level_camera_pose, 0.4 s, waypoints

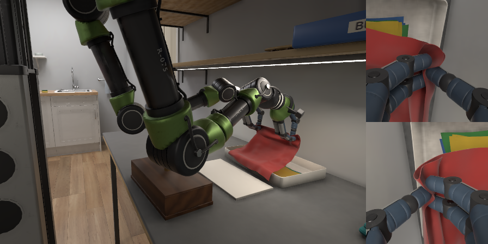R 381 200 766, 48 85 23, -77 53 -36, 0, tips 0 -4 144, 12 7 146, -12 6 147. L 311 200 921, 48 84 24, 76 -54 36, 0, tips 0 7 144, 12 -4 146, -12 -4 146. Base. Camera 1147, 0 20 98, 100 -1 0
R595550442548585523423553464000t500500500i500500500m500500500 L578550480548584524576446536000t500500500i500500500m500500500 B500500500

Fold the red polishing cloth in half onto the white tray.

R601552444545586522422550463000t500521487i500484492m500480490 L584552483545586522578449537000t500479488i500518490m500517491
